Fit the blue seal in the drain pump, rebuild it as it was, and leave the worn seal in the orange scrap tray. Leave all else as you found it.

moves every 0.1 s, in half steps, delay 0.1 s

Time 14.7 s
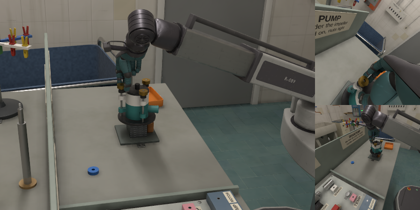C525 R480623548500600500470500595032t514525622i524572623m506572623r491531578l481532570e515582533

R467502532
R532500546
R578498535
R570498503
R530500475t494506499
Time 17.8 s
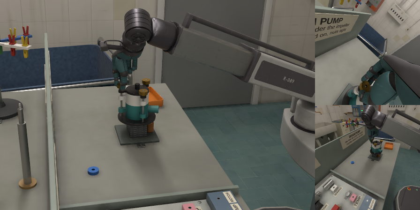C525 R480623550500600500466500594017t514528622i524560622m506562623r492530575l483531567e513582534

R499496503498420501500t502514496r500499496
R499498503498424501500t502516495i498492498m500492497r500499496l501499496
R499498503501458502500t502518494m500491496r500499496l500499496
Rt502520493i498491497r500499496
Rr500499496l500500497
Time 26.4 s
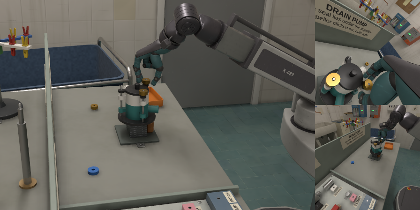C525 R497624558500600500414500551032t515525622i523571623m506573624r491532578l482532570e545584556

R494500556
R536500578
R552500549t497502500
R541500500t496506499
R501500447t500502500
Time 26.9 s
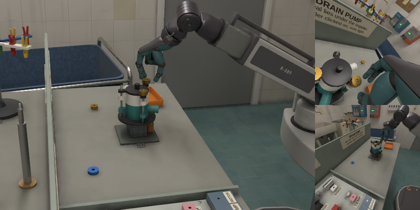C525 R501624569500600499414500551030t515524622i523570623m506570623r491532578l482532570e547585564

R460500424
R444502451
R455502502
R496500555
R536498578
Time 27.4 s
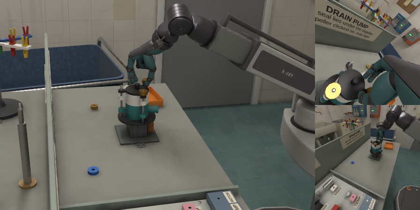C525 R494624561500600500414500551029t515525622i523570623m506570623r491532578l482532570e541584556

R550500550
R539502501t495505499
R501500447
R463500424
R446500452
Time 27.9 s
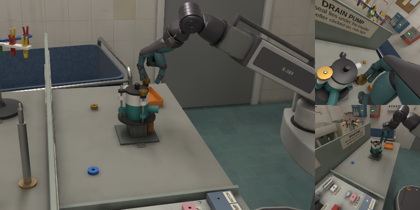C525 R500624562500600500414500551032t515525622i523574623m506571623r491532578l482532570e548585560

R455502502t501500500
R494500556
R535500577
R552500549
R541502500t495506499
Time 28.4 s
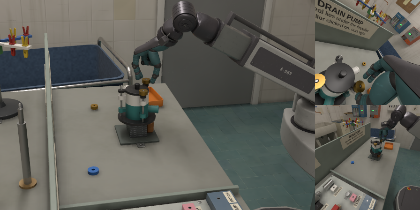C525 R499624568500600500414500551032t517522623i523570623m506570623r491532578l482532570e544584562

R501500447t498502499
R460500424t499501500
R446500452
R455500502
R494500556
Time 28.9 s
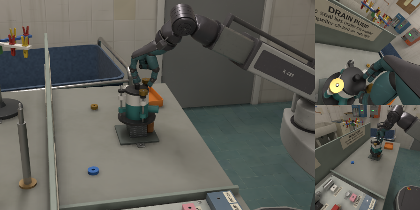C525 R495624558500600500414500551030t515525622i523570623m506571623r491532578l482532570e543584554

R532500578
R539500550
R522502506t495506498
R507502487t499502499
hold
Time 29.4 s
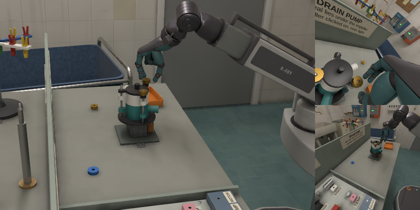C525 R500624568500600500414500551029t514525622i523570623m506570623r491532578l482532570e547585563

Rt501499500
hold
R501500502
R513500502
R518500495
R492500461
R458500432
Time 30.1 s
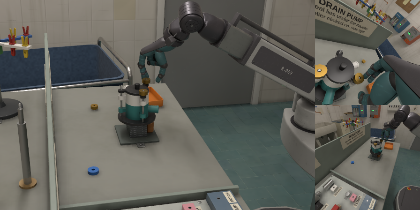C525 R503624567500600500414500551030t515525622i523570623m506570623r491532578l482532570e549585562

R446500452
R457500501
R496500555
R534500579
R550500550
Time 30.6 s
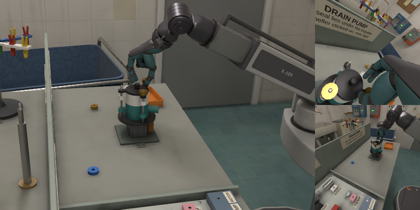C525 R495624563500600500414500551031t518524622i523570623m506570623r491532578l482532570e542584559

R541502500t496506499
R501500447t499502500
R460500424
R445500450
R457502501
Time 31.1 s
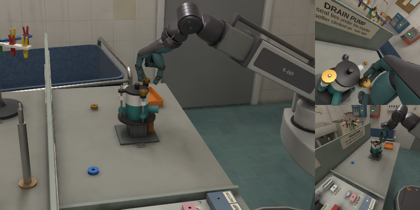C525 R499623560500600500414500551032t515525622i523572623m506573624r491532578l482532570e545584556

R496500555
R534500579
R550500550
R539500501t496505499
R501500447
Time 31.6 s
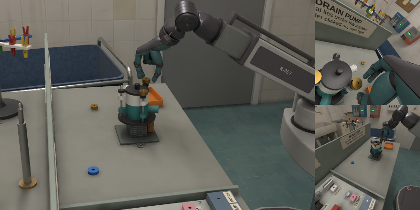C525 R500624569500600499414500551031t516524622i523570623m506570623r491532578l482532570e547585564

R462500423
R446502452
R455502502
R494500556
R534500579
